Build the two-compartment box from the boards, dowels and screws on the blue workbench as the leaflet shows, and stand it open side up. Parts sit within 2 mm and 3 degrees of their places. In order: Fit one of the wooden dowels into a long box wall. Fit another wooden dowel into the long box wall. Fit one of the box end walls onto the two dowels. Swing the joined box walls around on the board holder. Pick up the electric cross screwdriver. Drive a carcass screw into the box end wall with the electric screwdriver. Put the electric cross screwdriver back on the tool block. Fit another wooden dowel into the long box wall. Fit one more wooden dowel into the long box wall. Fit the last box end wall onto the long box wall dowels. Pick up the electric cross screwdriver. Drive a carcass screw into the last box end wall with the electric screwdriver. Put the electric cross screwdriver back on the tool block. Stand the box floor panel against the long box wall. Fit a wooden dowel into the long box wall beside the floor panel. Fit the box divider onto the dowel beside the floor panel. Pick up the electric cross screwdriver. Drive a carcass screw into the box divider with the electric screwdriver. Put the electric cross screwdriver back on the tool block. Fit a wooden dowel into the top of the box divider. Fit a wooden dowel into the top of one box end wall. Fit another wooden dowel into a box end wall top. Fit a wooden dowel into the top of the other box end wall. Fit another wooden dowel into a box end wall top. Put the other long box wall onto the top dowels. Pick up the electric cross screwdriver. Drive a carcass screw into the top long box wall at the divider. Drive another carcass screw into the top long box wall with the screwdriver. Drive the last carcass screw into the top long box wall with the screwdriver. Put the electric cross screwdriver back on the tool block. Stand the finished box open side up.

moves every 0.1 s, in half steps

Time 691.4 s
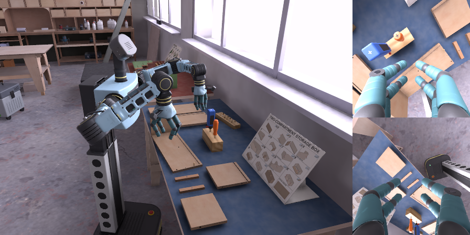C525 R489624483506600503412504547041t519472631i519528631m481528631r481472631e423607460 L535645601510599495464499407016t518516631i519484631m481484631r481516631e497602675

L528510658511440513500
L526522658511436517500
L525536650509432521500
L525546641509430521500
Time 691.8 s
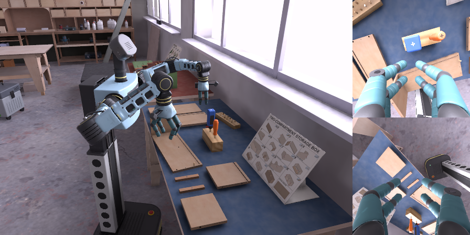C525 R489624483506600503412504547041t519472631i519528631m481528631r481472631e423607460 L541648630502600503501503400016t518516631i519484631m481484631r481516631e490604686

L526558628506430519500
L528568616505430516500
L532580604503428511500
L538588594503428506500
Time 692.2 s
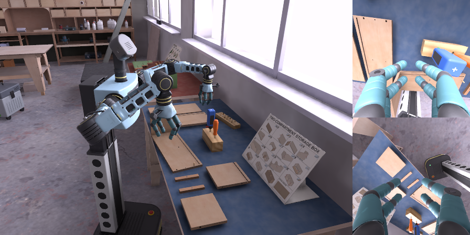C525 R489624483506600503412504547041t519472631i519528631m481528631r481472631e423607460 L546658649490599504539507408016t518516631i519484631m481484631r481516631e488609691

L543598585502428501500
L546606578503428495500
L549614572503428490500
L548618567503430486500e505536498
